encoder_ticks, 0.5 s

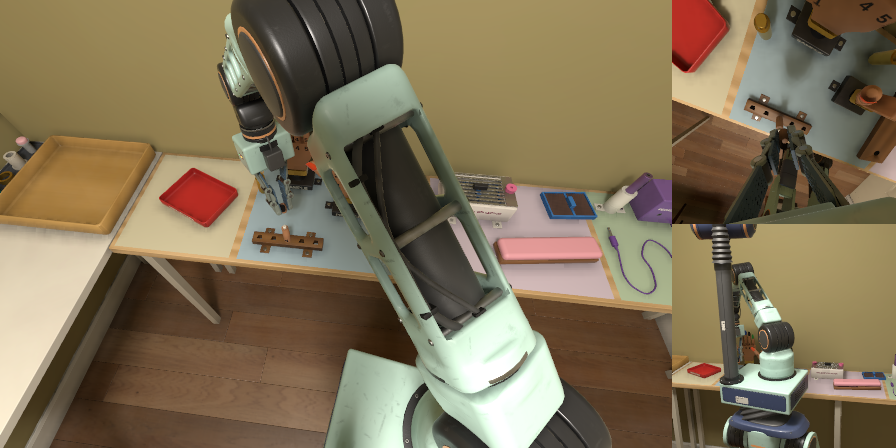R joints -54 46 -10 83 8 62 -7, 385 390 138, -12 -13 -98, 75 -66 -1, 15. Torso joints 365. Base. Camera -12 154 729, 53 14 -84, 26 -96 0
1434,2573,1939,2993,2136,2748,1972,15,365,0,0,2048

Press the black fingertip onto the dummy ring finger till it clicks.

1433,2580,1939,3000,2137,2731,1977,0,365,0,0,2048
